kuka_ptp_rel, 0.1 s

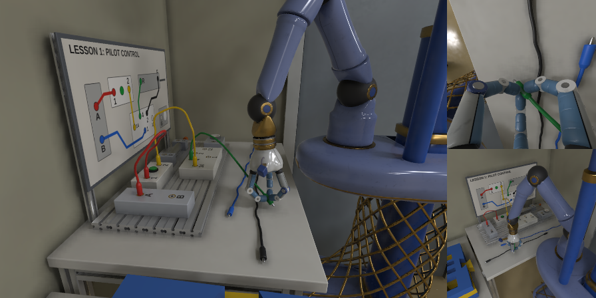R joints -36 33 0 126 19 25 55, 329 232 23, -11 9 -99, 79 -60 -14, 10, tips 0 -11 130, 13 6 132, -13 6 132. Torso joints 536. Base. Camera 375 848 378, 12 -94 -32, -99 -12 -1

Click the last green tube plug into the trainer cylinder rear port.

PTP_REL {A1 -0.30, A2 -1.41, A3 -0.41, A4 0.15, A5 -0.40, A6 1.27, A7 0.46}
GRIP(0.0)
SET_middle({middle_x 1.0, middle_y -0.5, middle_z -1.0})
